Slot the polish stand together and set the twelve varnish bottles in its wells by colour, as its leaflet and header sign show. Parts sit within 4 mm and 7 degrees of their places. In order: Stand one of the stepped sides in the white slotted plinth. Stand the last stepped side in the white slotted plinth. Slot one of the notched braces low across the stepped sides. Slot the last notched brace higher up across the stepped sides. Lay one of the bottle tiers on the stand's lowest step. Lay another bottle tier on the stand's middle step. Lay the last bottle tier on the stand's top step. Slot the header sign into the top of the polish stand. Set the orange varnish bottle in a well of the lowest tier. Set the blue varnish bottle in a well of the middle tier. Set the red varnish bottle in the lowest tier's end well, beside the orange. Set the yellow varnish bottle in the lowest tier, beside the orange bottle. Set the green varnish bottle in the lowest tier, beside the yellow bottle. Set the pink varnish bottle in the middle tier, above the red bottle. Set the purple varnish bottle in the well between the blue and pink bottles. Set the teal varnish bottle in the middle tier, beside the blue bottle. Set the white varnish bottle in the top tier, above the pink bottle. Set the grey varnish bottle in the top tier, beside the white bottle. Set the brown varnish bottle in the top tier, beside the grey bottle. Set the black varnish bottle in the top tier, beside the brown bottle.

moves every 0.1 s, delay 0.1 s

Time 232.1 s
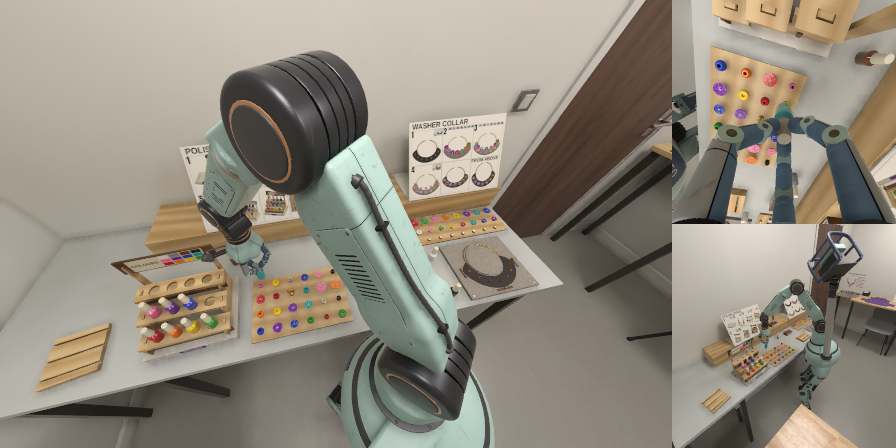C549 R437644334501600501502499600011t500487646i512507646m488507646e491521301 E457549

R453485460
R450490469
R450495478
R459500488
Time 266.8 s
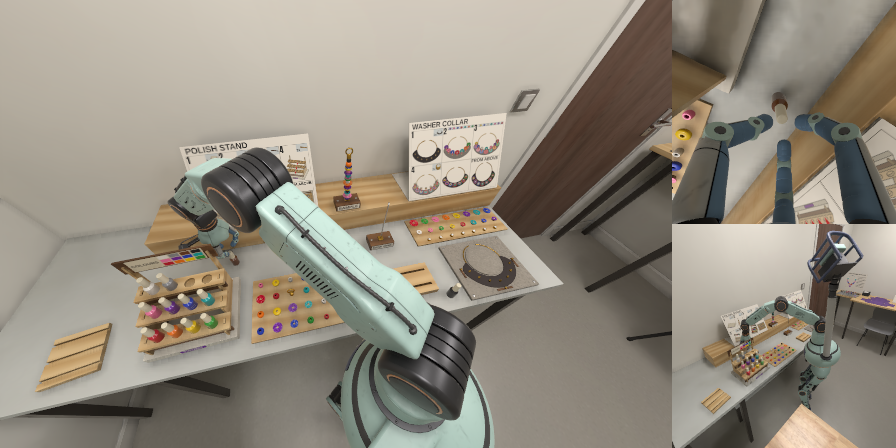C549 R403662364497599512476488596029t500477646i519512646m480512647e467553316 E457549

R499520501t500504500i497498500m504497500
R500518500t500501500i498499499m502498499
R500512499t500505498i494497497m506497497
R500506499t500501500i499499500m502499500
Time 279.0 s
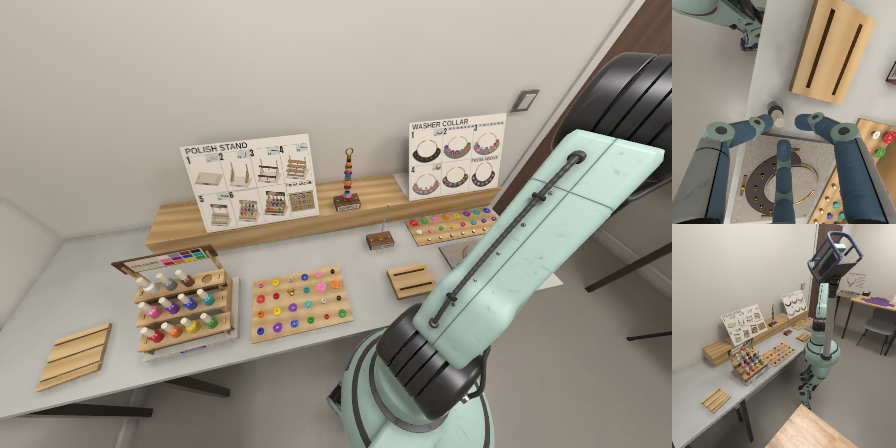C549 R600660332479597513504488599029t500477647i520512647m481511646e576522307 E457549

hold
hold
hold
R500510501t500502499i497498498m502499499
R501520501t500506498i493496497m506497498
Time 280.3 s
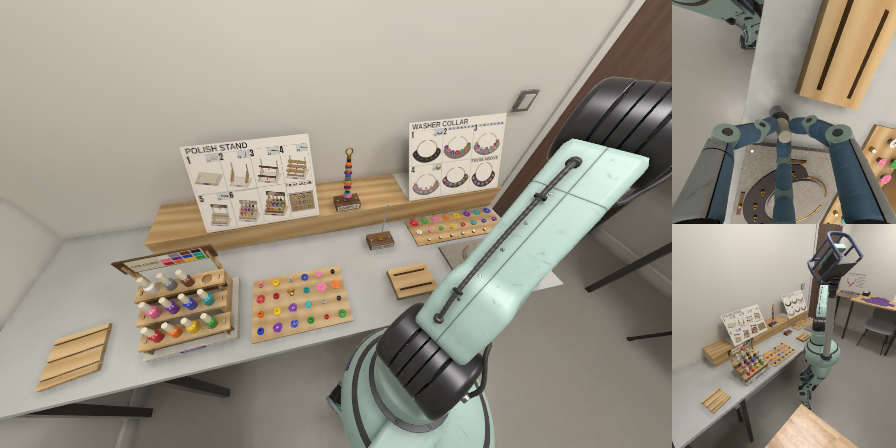C549 R600670332480597512504488599014t500484646i513508645m487507646e582528311 E457549

Rt500508497i491495496
hold
Ri491495496
Ri491495495m509495495
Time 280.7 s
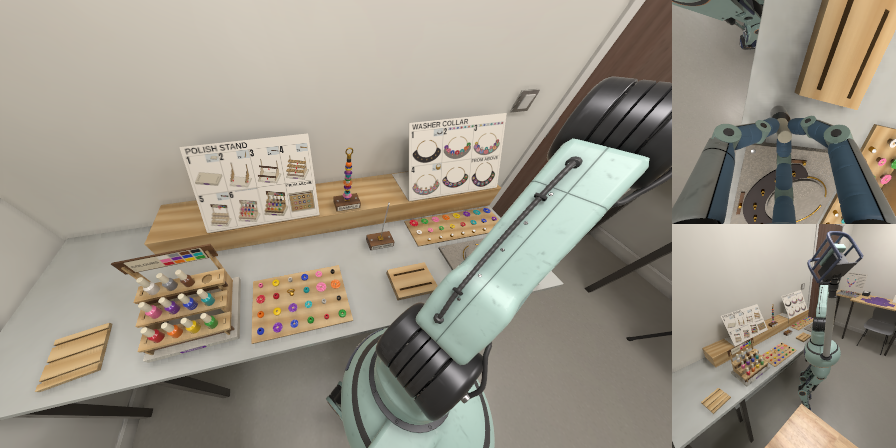C549 R600670332480597512504488599012t500486645i512507645m488507645e582528311 E457549

hold
hold
R498491500
R495481502
R483472507
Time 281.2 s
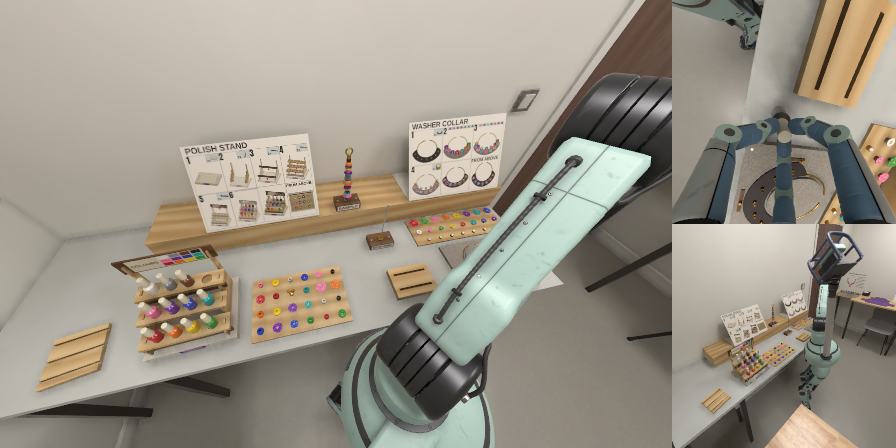C549 R600667332480597512504488599012t500486646i512507645m488507645e581527311 E457549

R471467512500499500500
R459466516500498500500
R450468516500497500500
R445472515500497501500
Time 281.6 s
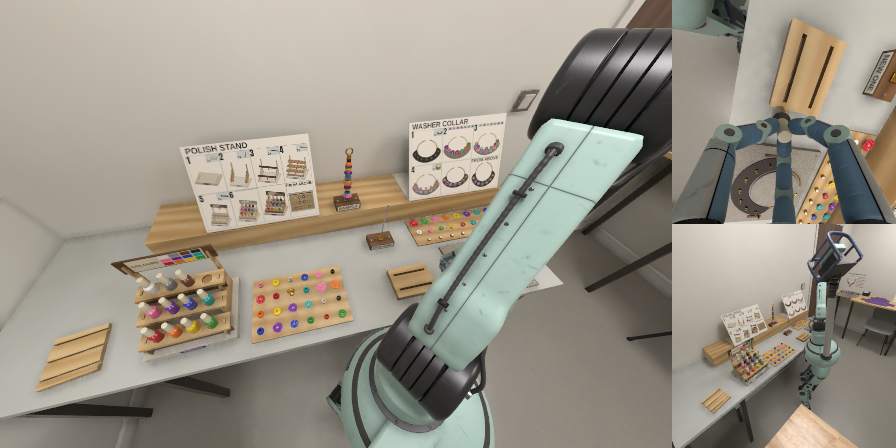C549 R586653338480597512502488599012t500486646i512507645m488507645e566517307 E457549

R444476513500497501500
R442479511500497501500
R440482509500497501500
R439484507500497501500
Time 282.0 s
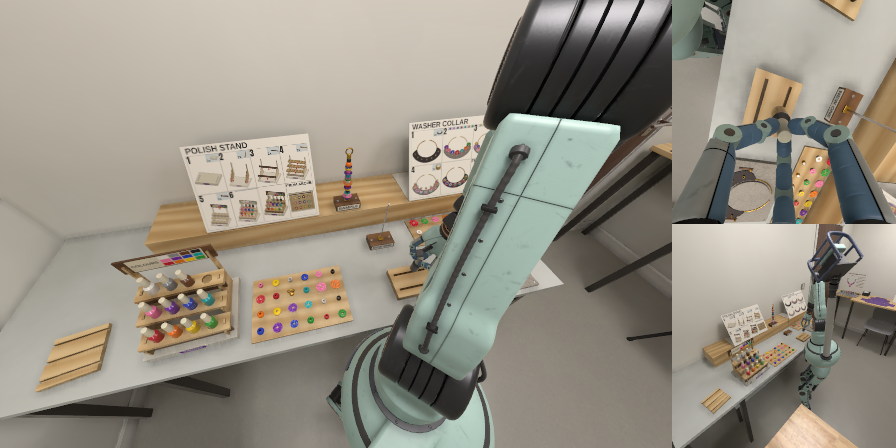C549 R561643343480597511497489599012t500486646i512507645m488507645e546509300 E457549

R439485505500497501500
R438487503500497501500
R438489501500496501500
R437490500500496501500t500508496m508495496
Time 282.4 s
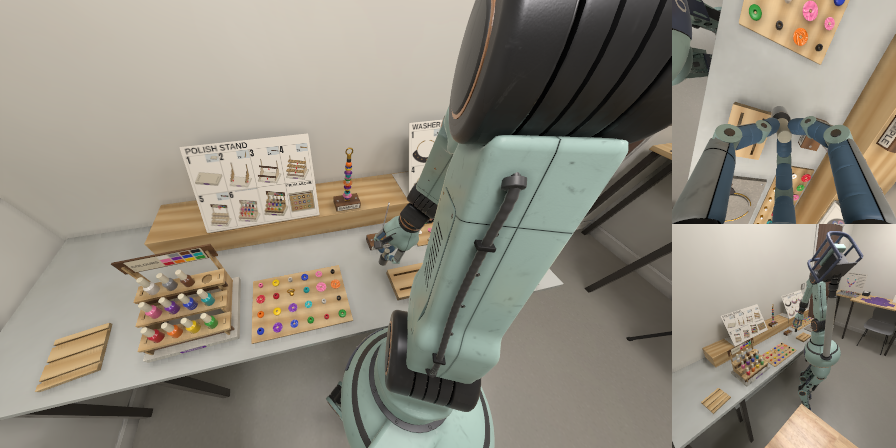C549 R535637345481598509493489599012t500486646i511507645m488507645e533506290 E457549

R436490499500496501500
R436492498500497501500
R437493497499497502500
R437494496499496502500
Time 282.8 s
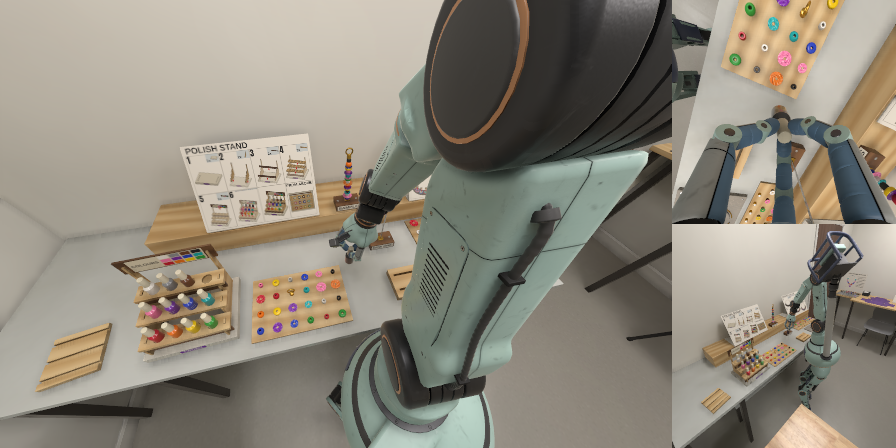C549 R507634344482598508488489599012t500486645i511507645m488507645e528505284 E457549

R437495495500496501500
R437495494500497501500
R436496493499497502500
R435497492499497502500
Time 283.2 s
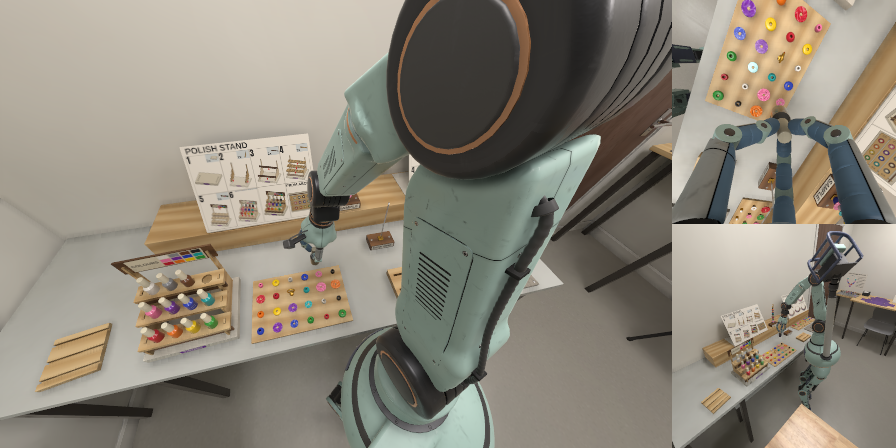C549 R481632341481598507483490598012t500486645i511507645m488507645e523505285 E457549

R436498492499497501500
R436498491499497501500
R435498490500497501500
R436498490500497501500
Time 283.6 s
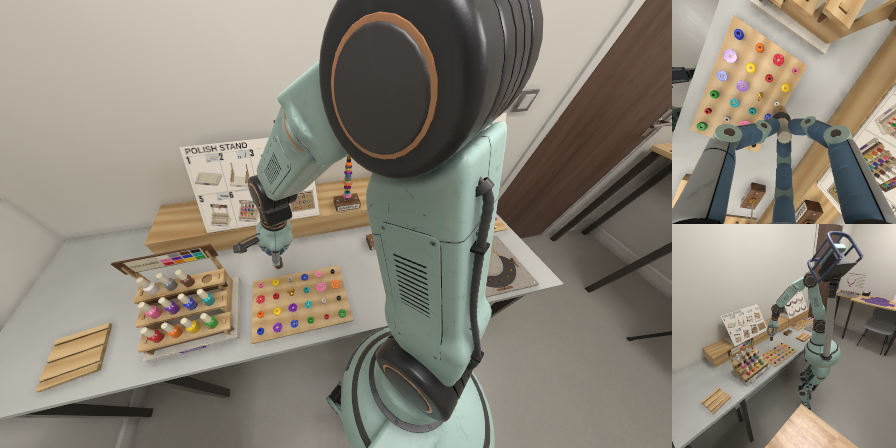C549 R453631337481598505479491597012t500486645i511507645m488507645e513508290 E457549

R437499489
R437500490
R436500490499499501500t500508496i493494496
R440500490
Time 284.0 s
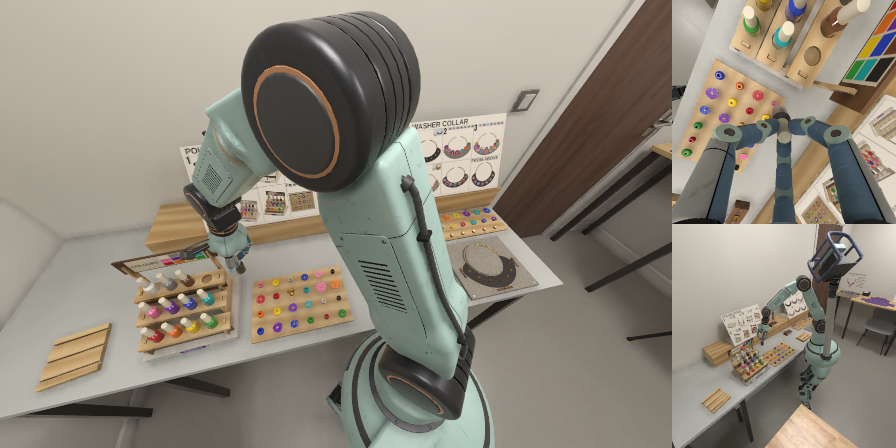C549 R426630333481598505476491597012t500486645i511507645m488507645e499514294 E457549

R447500491
R458500493
R470501496
R485506499
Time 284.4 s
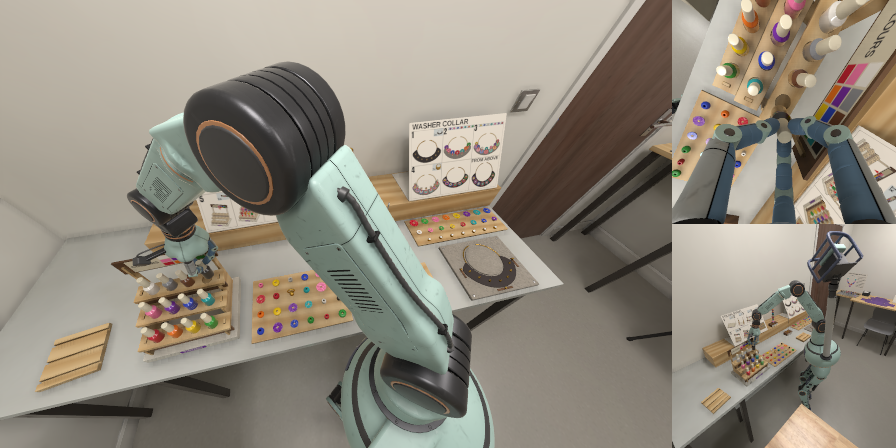C549 R406630329481598504476491597012t500486645i512507645m488507645e486522295 E457549

R495510500
hold
R500502500500500501500
hold
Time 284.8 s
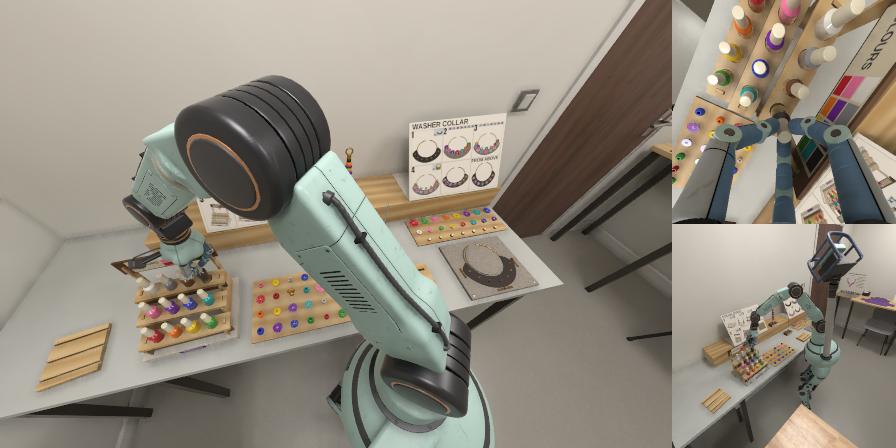C549 R403633329481598504476491597012t500486645i512507645m488507645e482524296 E457549

hold
hold
R500503501500500499500
R500507501499500498500
R499509501
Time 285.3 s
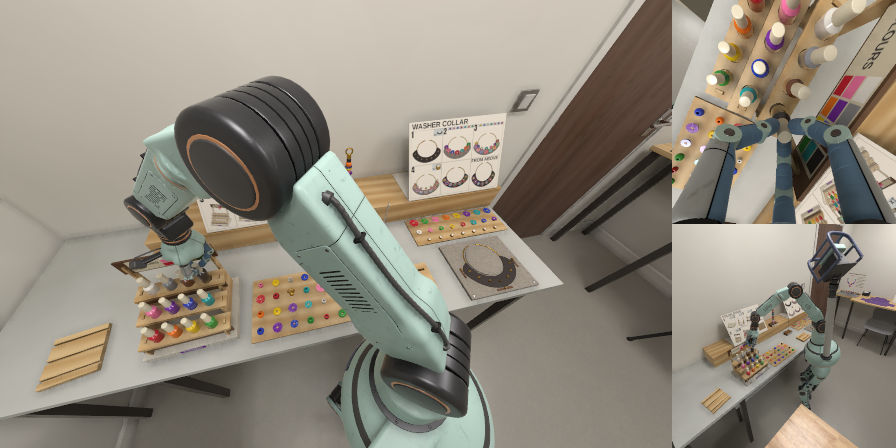C549 R403634329481598504476492597012t500486645i512507645m488507645e482524296 E457549

R499508500
R500507500
R500506500
R500504500
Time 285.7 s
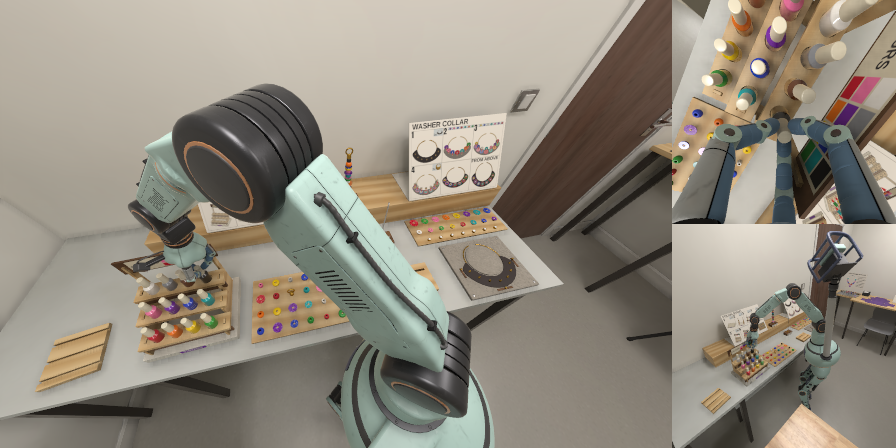C549 R403637329482598503476492597012t500486645i512507645m488507645e480526297 E457549

Rt500509495i492495496
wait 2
Rt500504498i496497498m504497498
Rt500500501i500499500m500499500
Rt500498500i502501500m498501500
Rt500497500i502501500m498501500
hold
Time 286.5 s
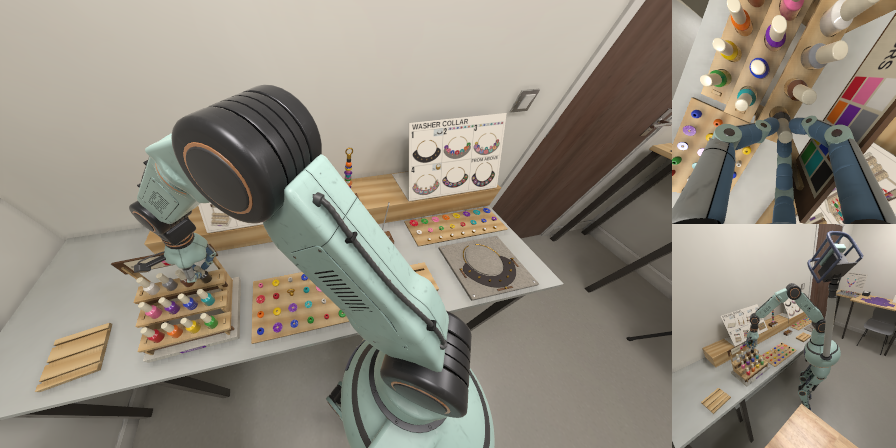C549 R403638329482598503476492597014t500485646i513508645m487508645e480526297 E457549

Rt500499500
hold
hold
R500491500t500495500i505502500m495503500
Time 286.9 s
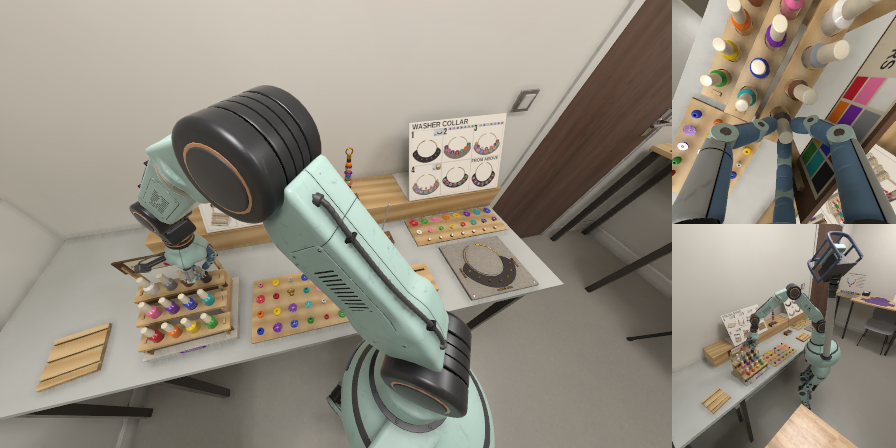C549 R403638329482598503476492597017t500483645i514509645m486509645e480527297 E457549

R501483500t500493501i507503501m493504501
R504483500t500482501i517509501m483509501
R508488500t500480501i518510501m482510501
R519490501
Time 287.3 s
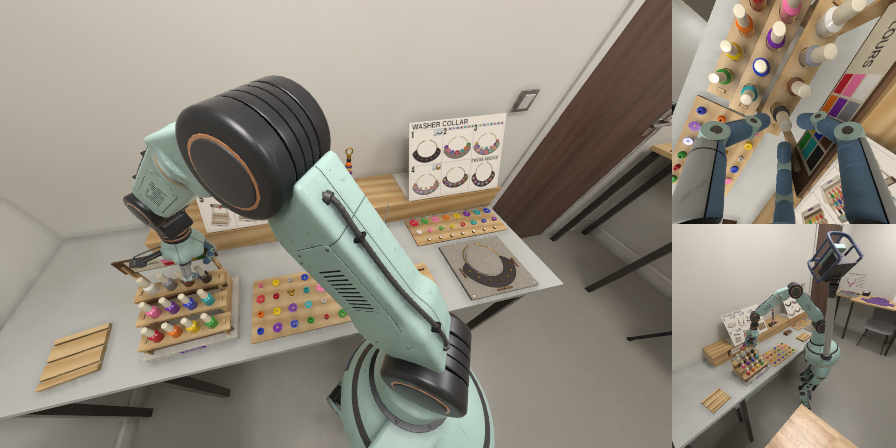C549 R404632329482598503476492597044t500469647i526515646m474515646e482524296 E457549

R531491502
R543491506
R549492512500500499500i501501500
R542496522499500494500
